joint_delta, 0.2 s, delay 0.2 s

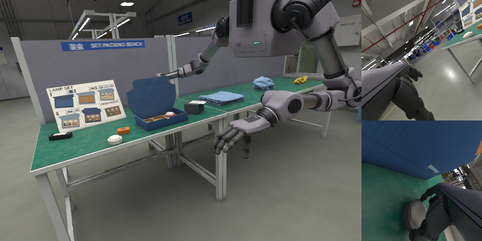R joints 6 54 63 95 -55 -96, 448 -624 26, 30 -19 -93, 63 78 5, 45, tips 15 5 125, 24 87 126, 5 44 72, -11 40 64, -27 38 58. L joints -35 12 134 8 -37 0, 360 281 110, 41 -3 -91, -90 14 -41, 96, tips 15 12 123, 26 -105 124, 5 -106 125, -16 -106 122, -40 -102 103. Torso joints 499. Base. Camera 677 728 410, -31 -89 -33, -93 35 -7

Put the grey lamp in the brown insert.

R487515522507505518485t502514499i499486499m500500495r500500495l500500496 L500498500501499498500t500500500i500500500m500500500r500500500 B500500500
